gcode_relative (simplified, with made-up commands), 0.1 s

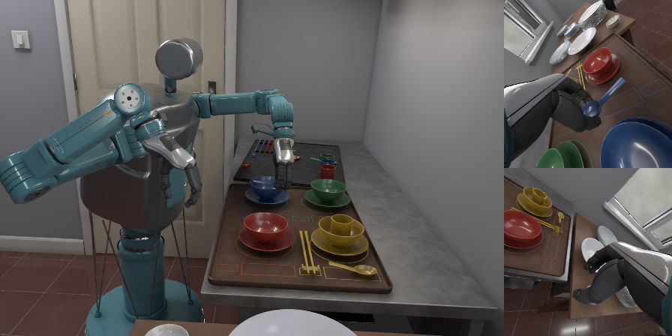R 331 -466 202, 0 0 -100, 94 -34 0, 48, tips 15 15 124, 21 78 126, 4 78 125. L 515 -87 103, -4 0 -100, -36 93 2, 30, tips 16 -25 124, 21 -69 125, 4 -70 125. Base. Camera 609 -1213 553, -15 93 -34, 98 17 3

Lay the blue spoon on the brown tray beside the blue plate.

T1 G91 G1 X0.0 Y0.0 Z0.0 A0.0 B0.0 C0.0 S48.0
T2 G91 G1 X-0.5 Y-10.1 Z-14.7 A-0.2 B0.1 C-3.1 S15.2
